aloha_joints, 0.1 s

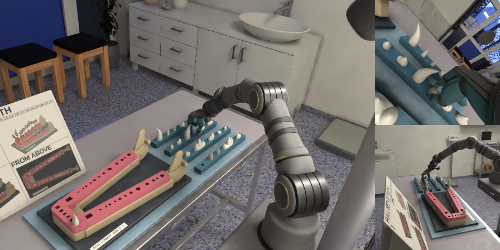R joints 35 53 1 71 40 31 -65, 582 -274 852, 0 0 -100, 100 0 0, 7, tips 13 26 105, 13 55 105, 5 37 62. Torso joints 535. Base. Camera -83 648 1608, 51 -67 -54, -77 -64 7
[0.616, 0.929, 0.018, 1.236, 0.701, 0.539, -1.141, 0.09, 0.013, 0.026, 0.105, 0.013, 0.055, 0.105, 0.005, 0.037, 0.062, 0.535, 0.000, 0.000, 0.000]

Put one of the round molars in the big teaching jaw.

[0.615, 0.930, 0.018, 1.235, 0.701, 0.538, -1.140, 0.00, 0.013, 0.031, 0.103, 0.013, 0.050, 0.104, 0.005, 0.037, 0.061, 0.535, 0.000, 0.000, 0.000]
